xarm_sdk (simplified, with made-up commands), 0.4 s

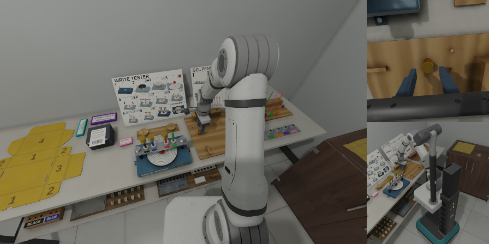R 537 46 914, 0 0 -100, 96 27 0, 42. Base. Camera 2 150 1544, 68 0 -74, 0 -100 0
arm.set_servo_cartesian([537.4, 46.0, 914.0, -179.8, 0.1, 105.7])
arm.set_gripper_position(328)
base.move(0.0, 0.0, 0.0)

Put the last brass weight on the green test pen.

arm.set_servo_cartesian([537.0, 46.0, 884.1, -179.8, 0.1, 105.3])
base.move(-0.3, 0.0, 0.0)
